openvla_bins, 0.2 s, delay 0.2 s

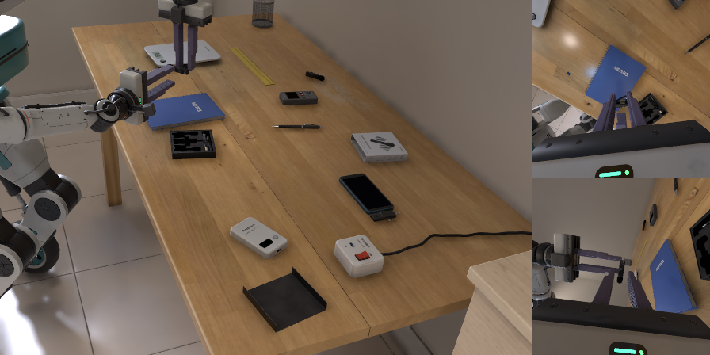R -251 -260 1571, 46 -47 76, -7 83 55, 30. L -213 -301 1613, -7 83 55, 91 28 -31, 25. Base. Camera 817, 7 -83 -55

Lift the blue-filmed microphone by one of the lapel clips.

128 128 128 128 128 128 60 128 128 128 128 128 128 0 128 128 123
